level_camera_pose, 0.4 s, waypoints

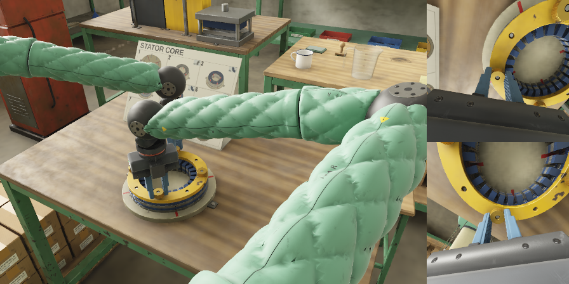R -156 600 680, 0 100 0, 93 0 37, 25. L -128 601 871, 0 100 -2, -42 -2 -91, 25. Base. Camera 677, -2 56 83, 100 3 0
R461650420500600500593500537025 L468650468500600498458498409025 B500500500

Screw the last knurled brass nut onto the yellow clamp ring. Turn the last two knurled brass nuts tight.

R461650421500600500598500478016 L467650469499600500414499449016
